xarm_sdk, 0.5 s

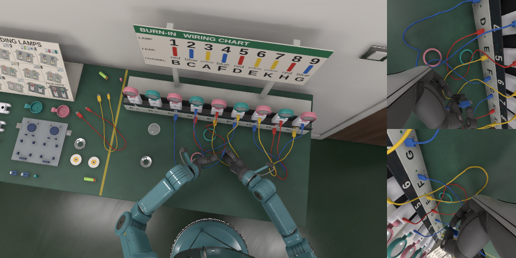R 528 53 130, 60 76 27, 12 25 -96, 1, tips 19 35 106, 18 57 108, 7 43 68. L 497 78 136, 49 -85 -19, -7 -25 97, 9, tips 17 -30 106, 18 -64 108, 6 -43 74. Base. Camera 292 151 1357, 24 3 -97, 14 -99 1
right.set_servo_cartesian([528.3, 53.3, 129.7, -74.3, 3.2, -37.5])
right.set_gripper_position(7)
right.move_thumb(18.6, 34.6, 106.5)
right.move_index(18.4, 57.5, 107.8)
right.move_middle(6.6, 43.4, 67.9)
left.set_servo_cartesian([497.1, 78.2, 136.3, 100.9, -10.2, 28.0])
left.set_gripper_position(80)
left.move_thumb(17.2, -29.6, 106.4)
left.move_index(17.8, -63.9, 107.8)
left.move_middle(6.4, -43.4, 74.3)
base.move(0.0, 0.0, 0.0)

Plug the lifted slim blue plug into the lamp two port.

right.set_servo_cartesian([528.1, 53.4, 130.0, -74.3, 3.2, -37.5])
right.set_gripper_position(0)
right.move_thumb(18.7, 37.5, 104.8)
right.move_index(18.8, 55.3, 106.8)
right.move_middle(6.6, 43.5, 68.1)
left.set_servo_cartesian([502.7, 68.7, 132.7, 100.9, -10.7, 27.9])
left.set_gripper_position(76)
left.move_thumb(17.1, -29.5, 106.4)
left.move_index(17.8, -63.7, 108.3)
left.move_middle(6.4, -43.4, 74.5)
base.move(0.0, 0.2, 0.0)
